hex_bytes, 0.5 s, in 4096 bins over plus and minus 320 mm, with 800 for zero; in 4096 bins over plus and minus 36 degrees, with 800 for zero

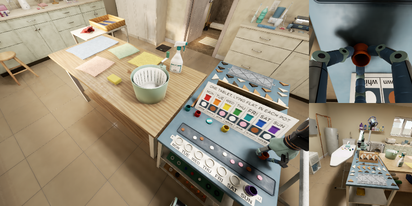R 565 636 180, 0 100 -1, -37 1 93, 29, tips 0 -21 146, 20 11 146, -21 12 146. Base. Camera 665, 0 77 64, 100 0 0

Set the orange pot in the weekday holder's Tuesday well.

8C3864711800800800E5B8008008008027FE803800800800800800800
